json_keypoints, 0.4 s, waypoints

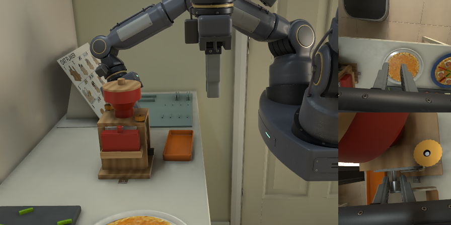R 542 -19 951, -40 37 -84, 91 1 -42, 20. L 345 344 1140, 0 0 -100, 0 100 0, 22. Base. Camera 386 909 1304, 6 -94 -34, -100 -5 -4
{"right": {"points": [589.3, -63.9, 1051.6, 523.5, -19.3, 959.4, 559.9, -19.1, 942.4]}, "left": {"points": [345.4, 344.1, 1260.0, 345.3, 364.3, 1139.9, 345.2, 322.7, 1140.1]}, "base": [0.0, 0.0, 0.000]}

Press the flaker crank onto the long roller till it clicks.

{"right": {"points": [589.3, -57.1, 1051.8, 526.6, -12.4, 958.3, 557.3, -12.1, 943.9]}, "left": {"points": [345.4, 343.8, 1260.0, 345.3, 364.2, 1139.9, 345.2, 322.6, 1140.1]}}
